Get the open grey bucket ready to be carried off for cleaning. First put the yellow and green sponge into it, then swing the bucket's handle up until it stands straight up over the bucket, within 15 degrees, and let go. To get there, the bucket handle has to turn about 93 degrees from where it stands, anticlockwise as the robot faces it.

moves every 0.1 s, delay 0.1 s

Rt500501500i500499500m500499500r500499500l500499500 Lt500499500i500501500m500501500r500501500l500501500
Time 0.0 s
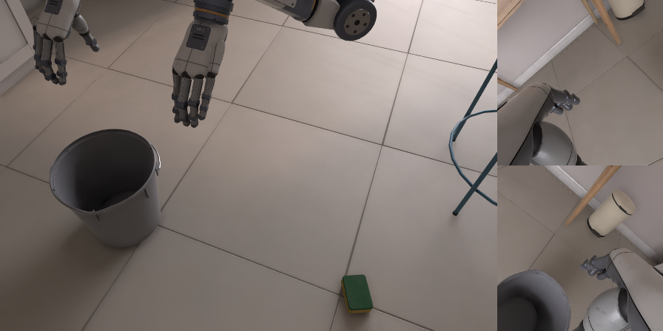C551 R413620423499600500461499408096t515488623i521606624m504606625r487607622l472604602e431558512 L479617390500600499538500592096t515512623i521394624m504394625r487393622l472396602e550595424

R502498497t500505501i500495501m500495500r500495500l500497502 L507503498500497500500t500496501i500502501r500505500l500503502
R506494493500500499500t500504501i500493501 L517507495500493501500t500482504i500510503m500507501e515501500
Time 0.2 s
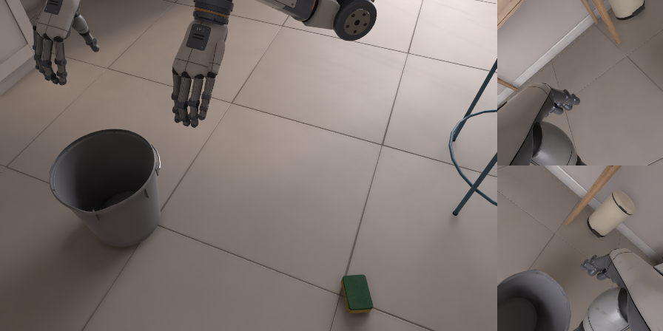C551 R413620422499600500461499408096t515490623i521603625m504605625r487605622l472603603e431559511 L480617389500600499537500593096t515510623i521396625m504394625r488395622l472397603e551595425

R511490488500500498500t500507501i500494501m500495500r500495500 L529513491499487501500t500492502i500506501m500502500e526500496
R515487483500500498500m500495500r500495500l500497501 L538518488499482501500t500501500i500501500m500503500e532499500
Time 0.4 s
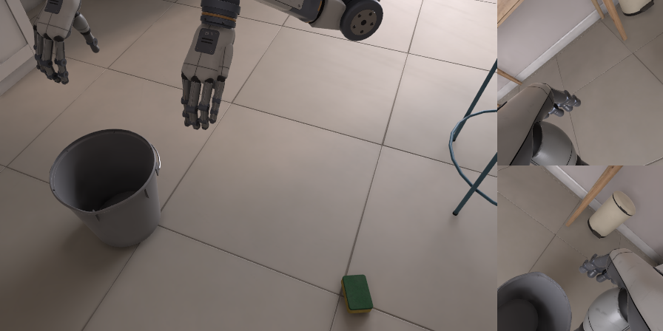C551 R415618421500600499461500408093t515492624i521599625m504602625r488602622l472602604e431559511 L484619388499600499531501595088t515502626i521400626m504398626r488398622l472398604e553595425

R517485481500499497500t500505501i500498500m500499500l500496502 L541519487499478502500i500497499
R517485481501499497500t500513502i500493501m500497500 L541518487499477502500
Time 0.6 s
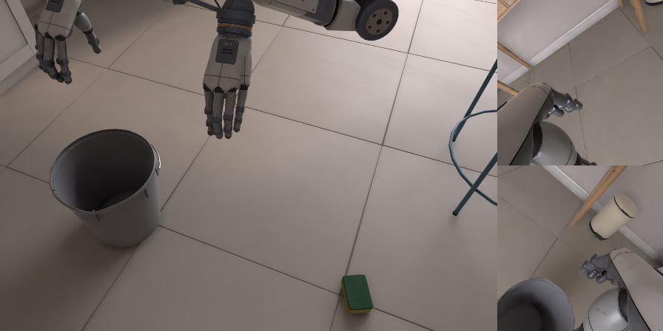C551 R418615417502600500461500408087t515496625i521598626m504599625r488599622l472600605e429560508 L492623385499600498517502599088t515504625i521404627m504398626r488398622l472399604e560595424

R517485481501500496500t500505501i500498500m500499500 L539517488499476501500
R517485481500500496500t500509501i500497501m500496500 L536516488498476501500
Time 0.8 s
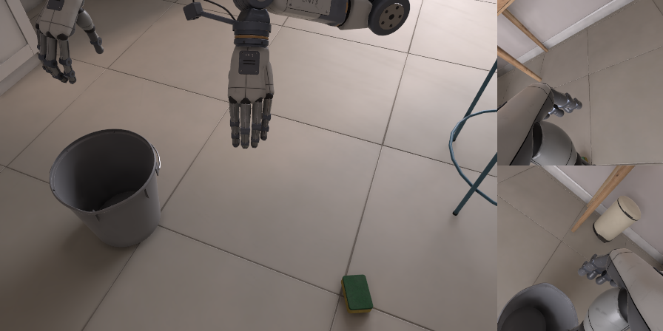C551 R422612413504600500462502408078t515503626i521594626m504598625r488598622l472598606e426561505 L501627382497600497500503600091t515507625i521402627m504399625r487398622l472399604e566595428

R517485480500500496500t500493499i500503499m500499500 L535516489498476501500e512498511
R517485481500499496500i500503499 L534515489499477502500
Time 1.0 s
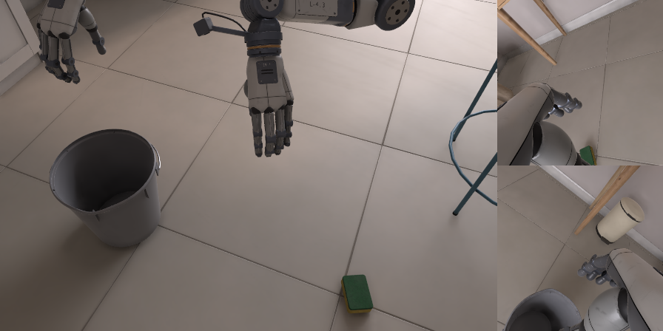C551 R426609409507600500462503408075t515505626i521594626m504596625r488598622l472598606e424563500 L509630380497600495481504598092t515507625i521402627m504399626r487398622l472399604e569594431

R517485481500499496500t500492498 L534516489499476502500
R517485481501500496500 L532515490499476501500
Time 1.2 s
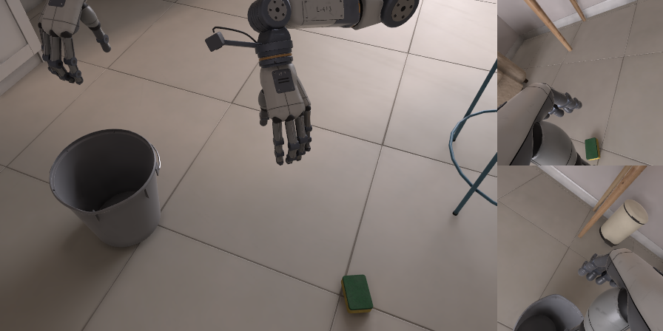C551 R429606404510599501463504407082t515499625i521596625m504596625r488598622l472598606e421564495 L516634377496600494464504593092t515507625i521402627m504399626r487398622l472399604e571594433

R517485480501500495500 L531514490499477501500
R517485480500499495500 L532514490498477502500
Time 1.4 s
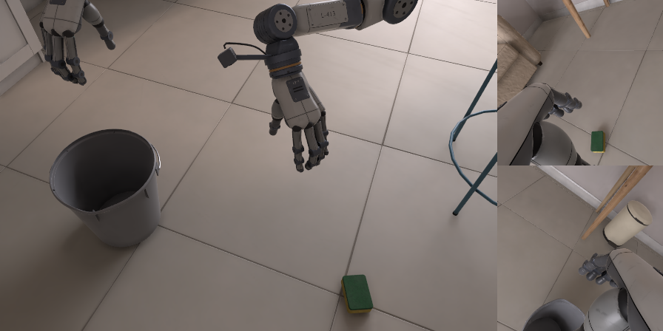C551 R433602400513599501463506407085t515497624i521597625m504597625r488598622l472598606e420566489 L523637375496600492448504585092t515507625i521402627m504399626r487398622l472399604e571593435

R516486481500499496500 L532515490498476502500e500500504
R516486481500500496500 L532514490499476501500e500500498
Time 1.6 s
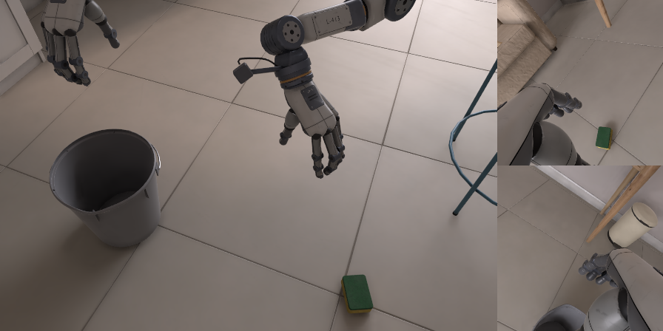C551 R437599396517599502464508407085t515497624i521597625m504597625r488598622l472598606e419569483 L530640373495599490434504575092t515507625i521402627m504399626r487398622l472399604e572593437

R517485480500500496500 L533514489499476501500e501500494
R518484480500499496500 L534515489499476501500e503500492
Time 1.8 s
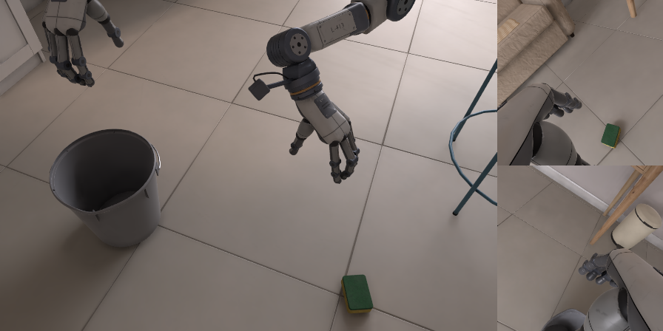C551 R440596392520598502464509407085t515497624i521597625m504597625r488598622l472598606e419571476 L537643371496599489421504561092t515507624i521402626m504399626r487398622l472399604e571593437

R517485481500499497500 L535515488498477502500e501501493
R517485481500500497500 L535515488498477502500e498501495
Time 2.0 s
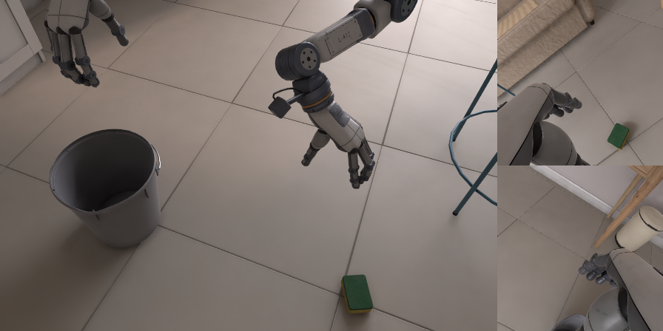C551 R445592387523597502465510407085t515497624i521597625m504597625r488598622l472598606e420573465 L547647367497599486410503542092t515507624i521401626m504399626r487398622l472399604e572593434

R517485481500500497500 L537517488499476502500e496501493
R517485481500500497500 L539517487499477501500
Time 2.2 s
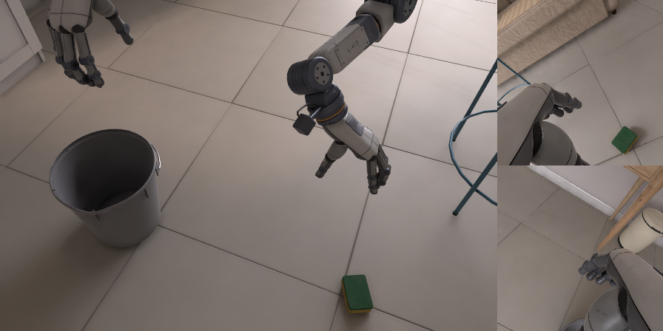C551 R448589383524597502465511407085t515497624i521597625m504597625r488598622l472598606e421574461 L553650365498599485405502530092t515507624i521401626m504399626r487398622l472399604e572593434

R516487482 L538516487499479501500
R514488484 L535515488499482501500
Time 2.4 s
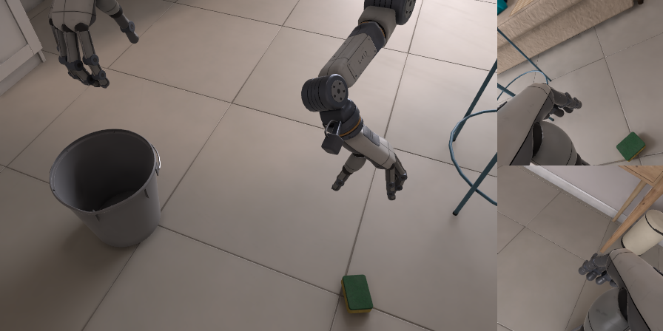C551 R452586379526596502465512407085t515497624i521597625m504597625r488598622l472598606e422574454 L562654362499599484401501513092t515507624i521401626m504399626r487398622l472399604e571594432

R510491488 L528512491499487501500
R508493491500500500500 L522508493499491500500
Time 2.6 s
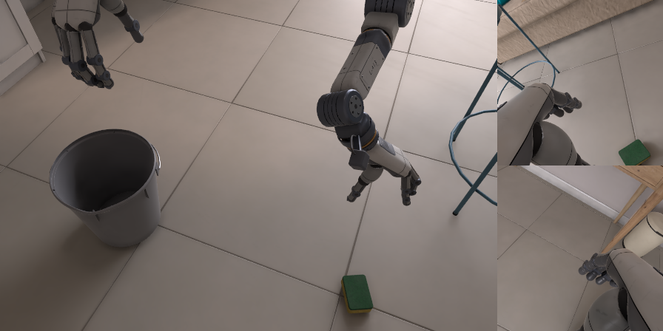C551 R455584376526596502465512407085t515497624i521597625m504597625r488598622l472598606e424574448 L569657360500599484400500500092t515507624i521401626m504399626r487398622l472399604e570594429

R505496495 L513505496500495500500
L505502498
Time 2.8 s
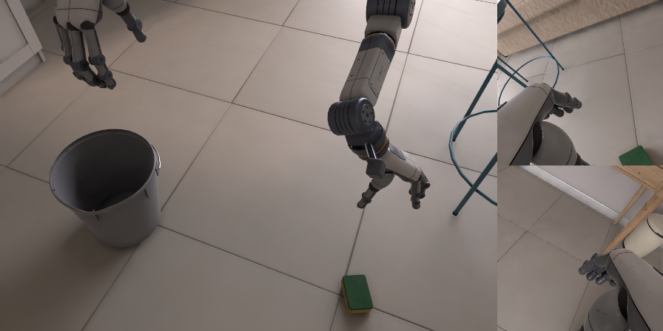C551 R456582374526596502465512407085t515497624i521597625m504597625r488598622l472598606e425574445 L573658359501599483400500495092t515507624i521401626m504399626r487398622l472399604e570594428

hold
hold
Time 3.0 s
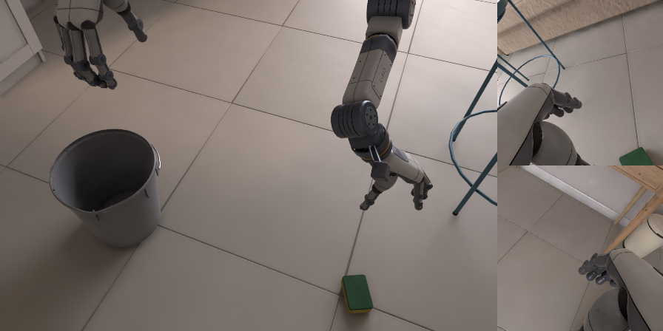C551 R456582374526596502465512407085t515497624i521597625m504597625r488598622l472598606e425573444 L573659358501599483400500494092t515507624i521401626m504399626r487398622l472399604e570594427

hold
R500502500 L500502500
R500506500e500506500 L500506500e502505499
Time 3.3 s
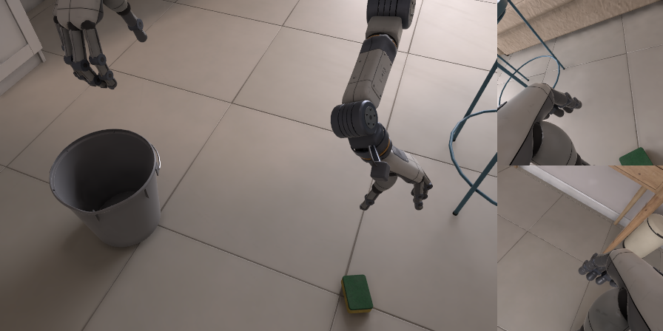C551 R456582374526596502465512407085t515497624i521597625m504597625r488598622l472598606e425573444 L573659358501599483400500494092t515507624i521401626m504399626r487398622l472399604e570594427

R500510500e500511499 L500510500e503511499
R500513500e500514499 L500513500e502515500
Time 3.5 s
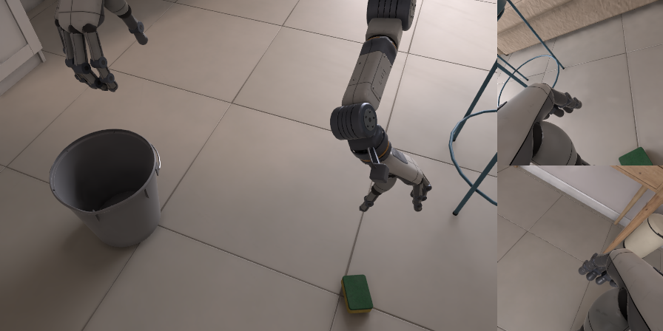C551 R456585374526596502465512407085t515497624i521597625m504597625r488598622l472598606e425576444 L573661358501599483400500494092t515507624i521401626m504399626r487398622l472399604e571596427

R500516500e500517499 L500516500e500517501
R500520500e500520500 L500520500e500520500
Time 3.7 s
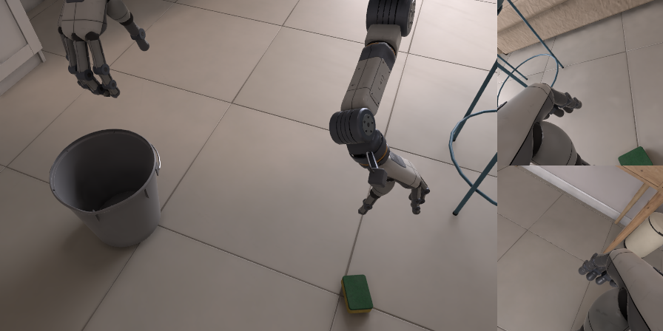C551 R456587374526596502465512407085t515497624i521597625m504597625r488598622l472598606e425577444 L573664358501599483400500494092t515507624i521401626m504399626r487398622l472399604e571598427

R500523500e500522501 L500524500e499521500
R500527500e500523503 L500527500e498521499
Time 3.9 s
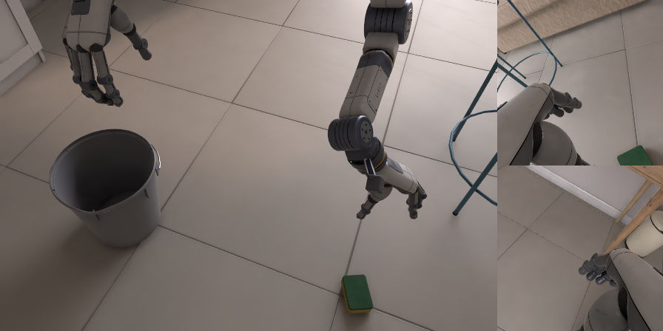C551 R456592374526596502465512407085t515497624i521597625m504597625r488598622l472598606e425582444 L573668358501599483400500494092t515507624i521401626m504399626r487398622l472399604e571602427

R500526500e500522503 L500525500e499521499
R500521500e500521500 L499520500e500520500
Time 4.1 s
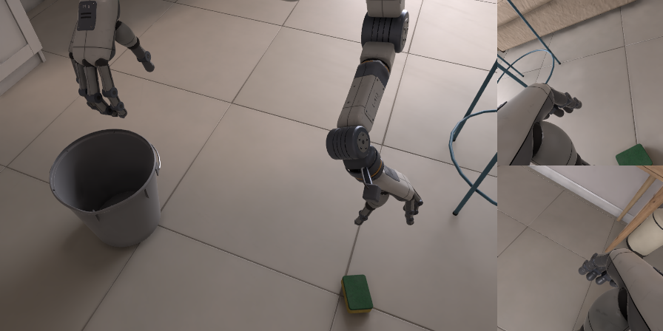C551 R456599374526596502465512407085t515497624i521597625m504597625r488598622l472598606e425589445 L573676358501599483400500494092t515507624i521401626m504399626r487398622l472399604e570609426

R500520500e500521499 L500520500e500521501
R500519500e500520499 L500520500e500521501
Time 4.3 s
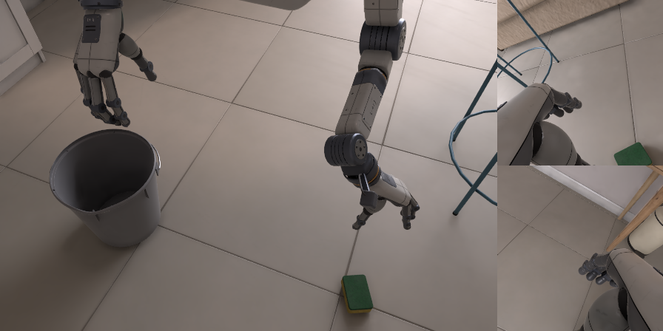C551 R456602374526596502465512407085t515497624i521597625m504597625r488598622l472598606e425591445 L573679358501599483400500494092t515507624i521401626m504399626r487398622l472399604e570611426

R500520500e500521500 L500521500e500521500
R500521500e500521500 L500521500e500521500
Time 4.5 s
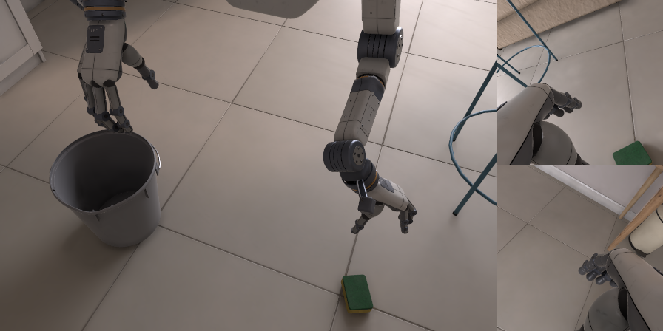C551 R456607374526596502465512407085t515497624i521597625m504597625r488598622l472598606e425596445 L573683358501599483400500494092t515507624i521401626m504399626r487398622l472399604e570616427

R500522500e500522501 L500522500e500521500
R500521500e500521500 L500520500e500520500
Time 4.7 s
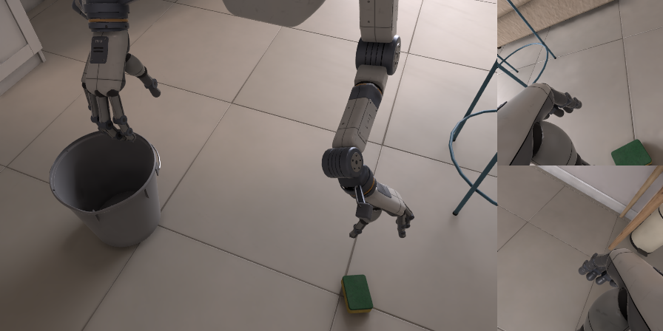C551 R456613374526596502465512407085t515497624i521597625m504597625r488598622l472598606e425603445 L573689358501599483400500494092t515507624i521401626m504399626r487398622l472399604e570623427

R500519500e500520499 L500519500e501520500
R500521500e500521500 L500521500e500521500
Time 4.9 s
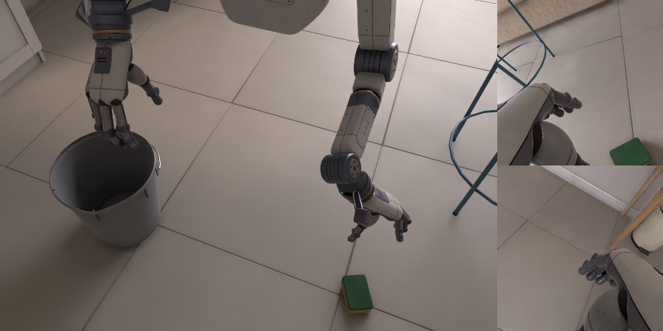C551 R456616374526596502465512407085t515497624i521597625m504597625r488598622l472598606e425605445 L573692358501599483400500494092t515507624i521401626m504399626r487398622l472399604e570625427

R500521500e500521500 L500521500e500521500
R500520500e500520500 L500520500e500521500
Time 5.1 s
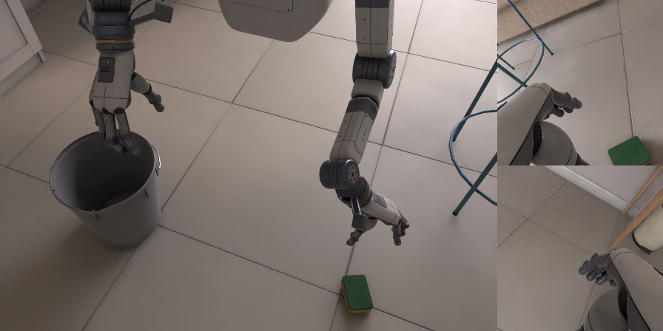C551 R456622374526596502465512407085t515497624i521597625m504597625r488598622l472598606e425612445 L573698358501599483400500494092t515507624i521401626m504399626r487398622l472399604e570632427

R500520500e500520500 L500521500e500520500
R500521500e500521500 L500521500e500520500
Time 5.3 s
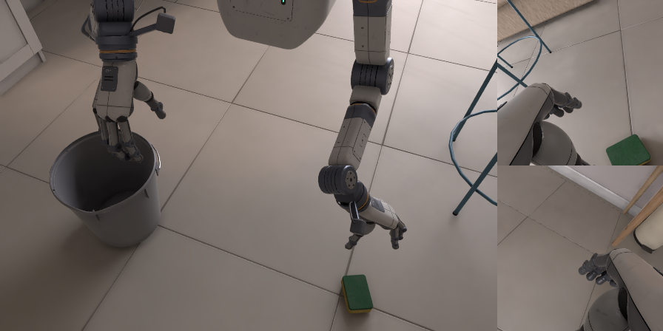C551 R456625374526596502465512407085t515497624i521597625m504597625r488598622l472598606e425614445 L573701358501599483400500494092t515507624i521401626m504399626r487398622l472399604e570634427

R500521500e500521500 L499520500e500521500
R500521500e500521500 L500521500e500521500
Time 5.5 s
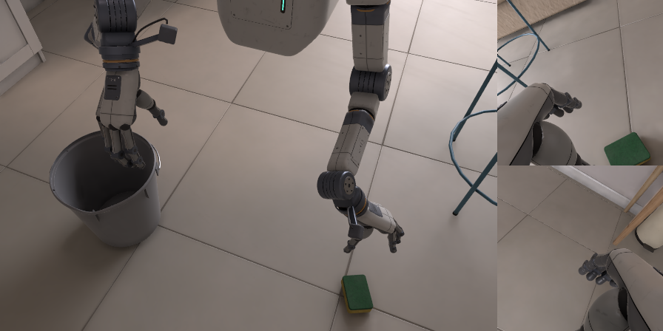C551 R456629374526596502465512407085t515497624i521597625m504597625r488598622l472598606e425618445 L573706358501599483400500494092t515507624i521401626m504399626r487398622l472399604e570638426

R500520500e500520500 L500521500e500521501
R500521500e500520500 L500521500e500521500
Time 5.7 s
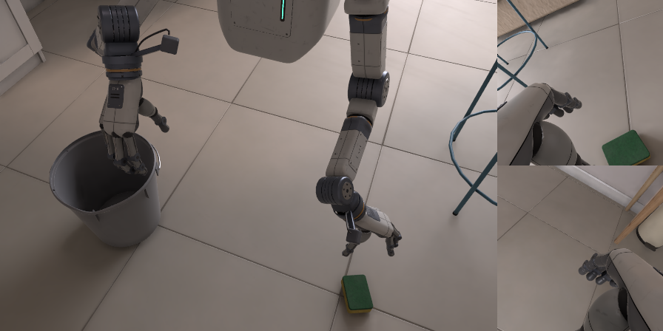C551 R456634374526596502465512407085t515497624i521597625m504597625r488598622l472598606e425623445 L573711358501599483400500494092t515507624i521401626m504399626r487398622l472399604e570643426

R500519500e500520499 L500519500e501520501
R500520500e500520500 L500519500e501520500
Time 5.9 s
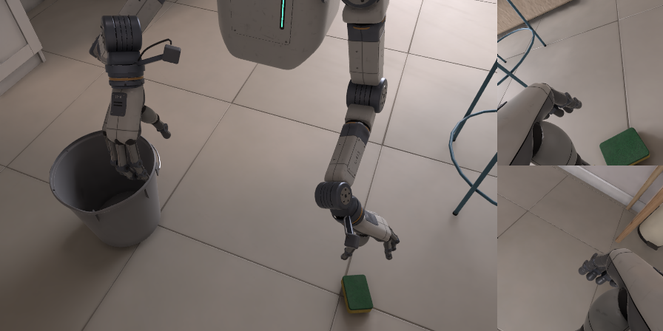C551 R456638374526596502465512407085t515497624i521597625m504597625r488598622l472598606e425627445 L573715358501599483400500494092t515507624i521401626m504399626r487398622l472399604e570647427

R500520500e500520500 L500520500e500520500
R500521500e500521500 L500521500e500521500
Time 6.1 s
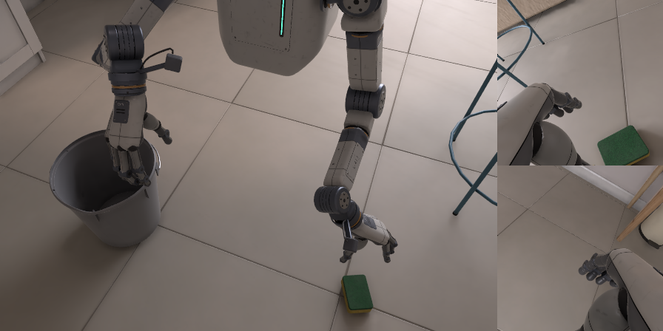C551 R456643374526596502465512407085t515497624i521597625m504597625r488598622l472598606e425632445 L573719358501599483400500494092t515507624i521401626m504399626r487398622l472399604e571652427

R500521500e500521500 L500521500e500521501
R500521500e500521500 L500521500e500521501
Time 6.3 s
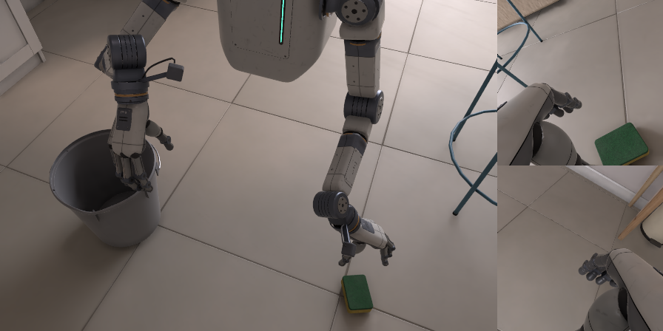C551 R456648374526596502465512407085t515497624i521597625m504597625r488598622l472598606e425639445 L573725358501599483400500494092t515507624i521401626m504399626r487398622l472399604e570658426

R500520500e500521500 L500520500e500521501
R500520500e500520499 L500519500e500520500
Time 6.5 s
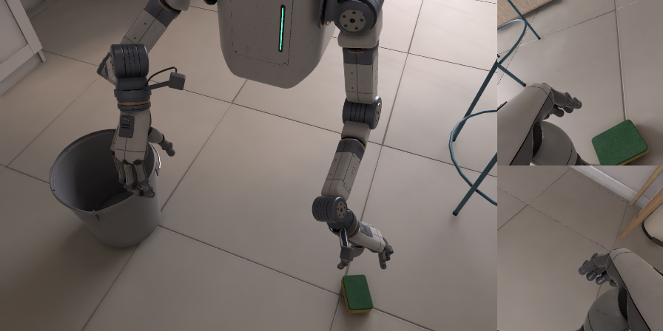C551 R456652374526596502465512407085t515497624i521597625m504597625r488598622l472598606e425641445 L573728358501599483400500494092t515507624i521401626m504399626r487398622l472399604e570661427

R500520500e500520500 L500521500e500520500
R500520500e500520500 L500521500e500520500
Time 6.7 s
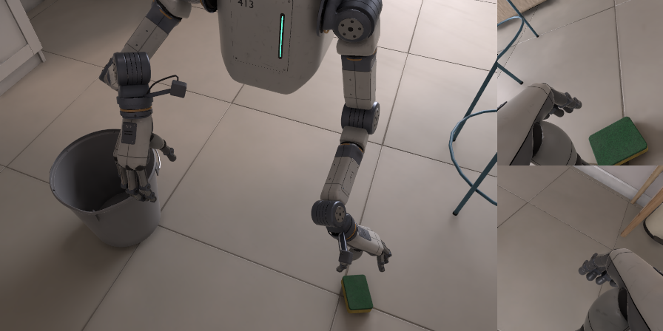C551 R456657374526596502465512407085t515497624i521597625m504597625r488598622l472598606e425648445 L573734358501599484400500494092t515507624i521401626m504399626r487398622l472399604e570667427

R500519500e500520499 L500519500e501521501
R500515500e500519496 L500515500e502521501
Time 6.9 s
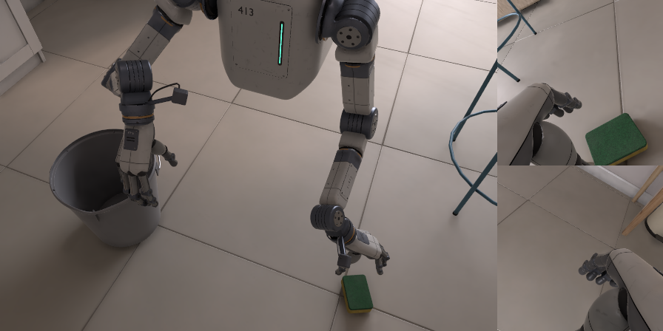C551 R456661374526596502465512407085t515497624i521597625m504597625r488598622l472598606e425650445 L573737358501599483400500494092t515507624i521401626m504399626r487398622l472399604e570670427

R500511500e500515497 L500511500e502516501
R500507500e500508499 L500507500e501509500
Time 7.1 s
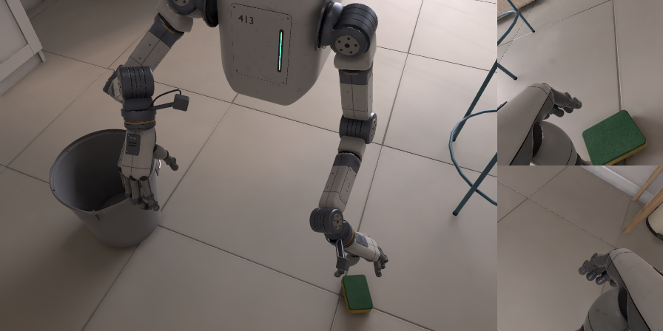C551 R456664374526596502465512407085t515497624i521597625m504597625r488598622l472598606e425654444 L573740358501599483400500494092t515507624i521401626m504399626r487398622l472399604e571674427

Le500503500
hold
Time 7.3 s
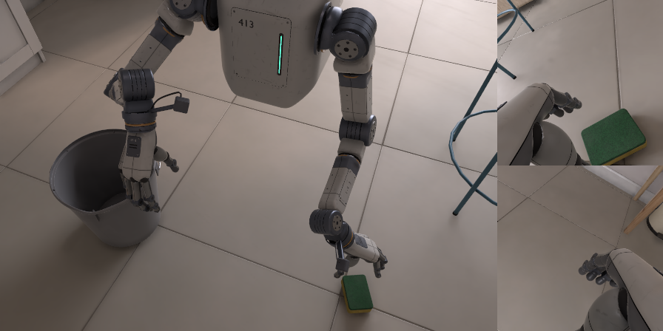C551 R456665374526596502465512407085t515497624i521597625m504597625r488598622l472598606e425656444 L573741358501599483400500494092t515507624i521401626m504399626r487398622l472399604e571676427

hold
L501509499t500496500i500504499m500504500r500505500l500504502
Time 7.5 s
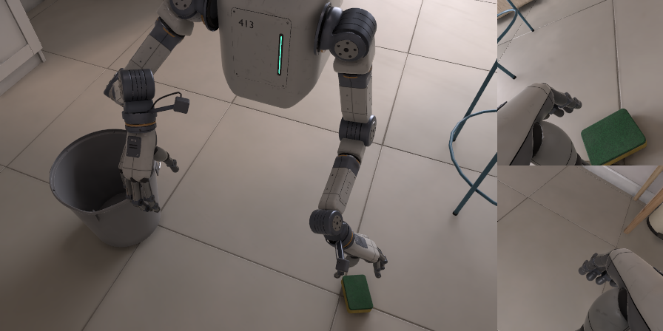C551 R456665374526596502465512407085t515497624i521597625m504597625r488598622l472598606e425656444 L573741358501599483400500494092t515507624i521401626m504399626r487398622l472399604e571676427

L502519498i500505499
R500501500 L502525498499499500500t500496500i500501499m500504500r500505500
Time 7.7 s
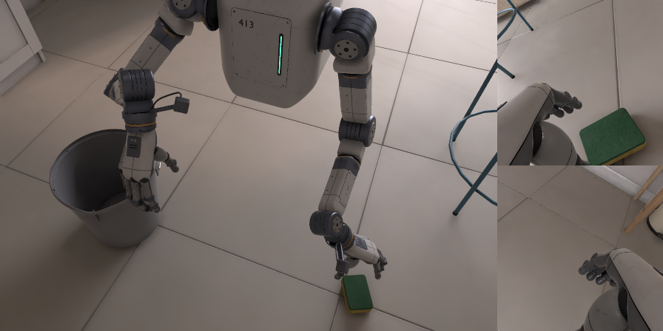C551 R456665374526596502465512407085t515497624i521597625m504597625r488598622l472598606e425656444 L574744358501599483400500494087t515505625i521404627m504401625r488401622l472401605e571676427

L501527498t500497500i500501499m500504500r500504500l500502501
L500526498t500493501i500502500m500502500l501502501
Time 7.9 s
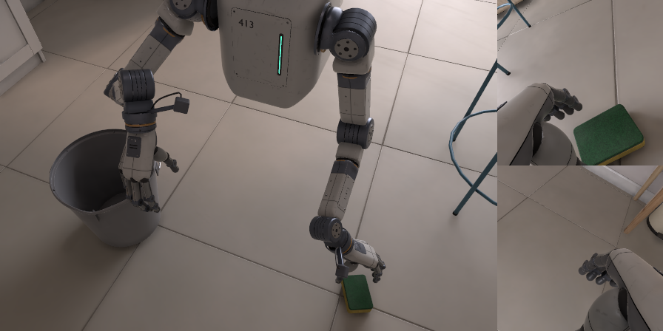C551 R456665374526596502465512407085t515497624i521597625m504597625r488598622l472598606e425656444 L574749358501598483400500493084t515503625i521405626m504403625r488404622l472403606e569677425

L501521498t500498500i500502500m500502500
L501516499t500491501i500504501m500503500e497499490
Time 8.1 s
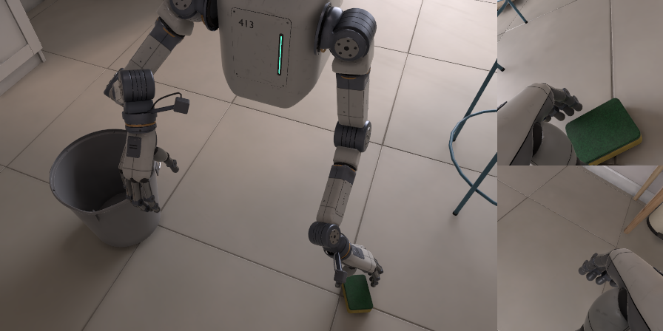C551 R456665374526596502465512407085t515497624i521597625m504597625r488598622l472598606e425656444 L574755357501598483400500493078t515499625i521407625m504405625r488406622l472404607e567677423

L500511499t500502499i500499500m500501500e500499491
L500506500t500496500i500503500m500502500e501499495
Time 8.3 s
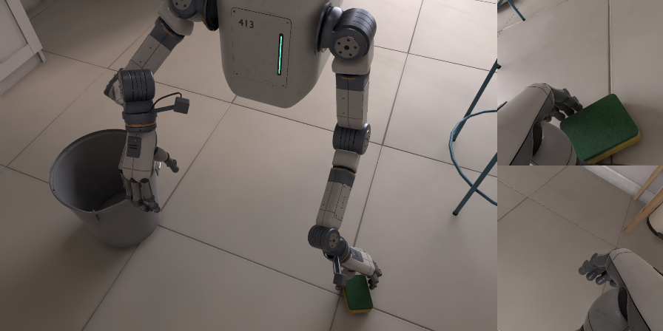C551 R456665374526596502465512407085t515497624i521597625m504597625r488598622l472598606e425656444 L574758357501598483400500493074t515496625i521408626m504406625r488406622l473404607e566677420

Lt500505499i500498499m500499500
L500500500
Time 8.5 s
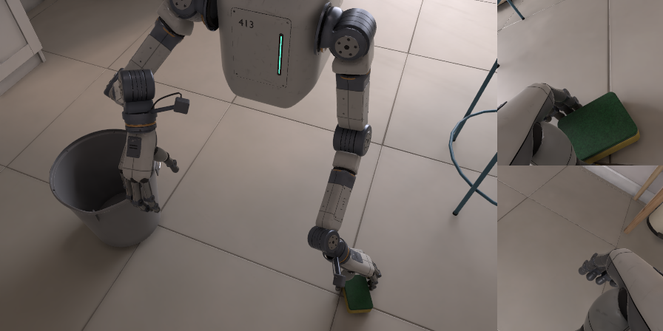C551 R456665374526596502465512407085t515497624i521597625m504597625r488598622l472598606e425656444 L574759357501598482400500493074t515497625i521409626m504407625r488406622l473404607e566677419

Lm500499500
Lt500495500i500507500m500506500r500506500l500505502
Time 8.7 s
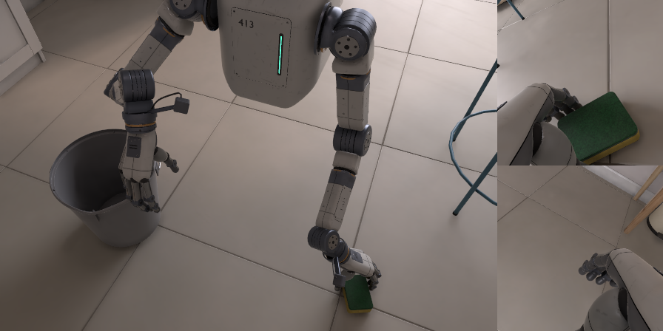C551 R456665374526596502465512407085t515497624i521597625m504597625r488598622l472598606e425656444 L574759357501598483400500493078t515500625i521407625m504406625r488406622l473404607e566677419

Lt500488500i500513500m500512500r500512500l500511502
Li500513500m500512500r500512500l500511502
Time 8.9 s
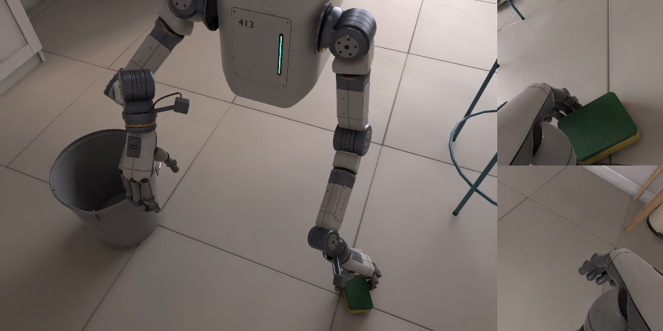C551 R456665374526596502465512407085t515497624i521597625m504597625r488598622l472598606e425656444 L574759357501598483400500493067t515495625i521414625m504412626r488412622l473410609e566677419

Lt500490500i500511500m500512500r500512500l500512500
Lt500490500i500505500m500505500r500505500l500505500
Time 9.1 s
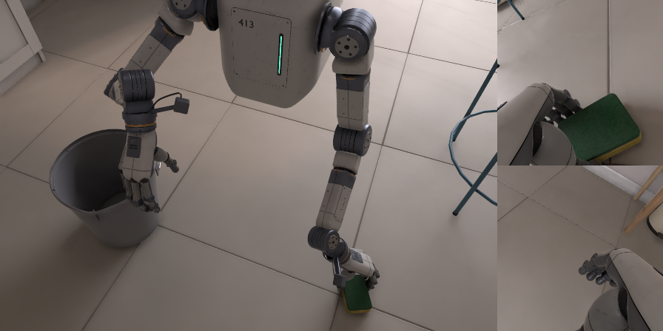C551 R456665374526596502465512407085t515497624i521597625m504597625r488598622l472598606e425656444 L574759357501598483400500493059t515491625i521418625m504417626r488418622l473416609e566677419

Li500505500m500505500r500505500l500505500
Lt500499500i500502500m500501500r500505500l500504500
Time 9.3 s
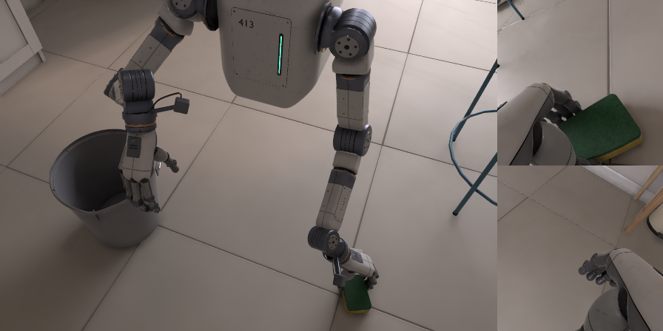C551 R456665374526596502465512407085t515497624i521597625m504597625r488598622l472598606e425656444 L574759357501598483400500493053t515489625i521421625m504420626r488421622l473420609e566677419

Lt500495499i500505499m500504499r500506500l500505500
Lt500490499i500507499m500505499
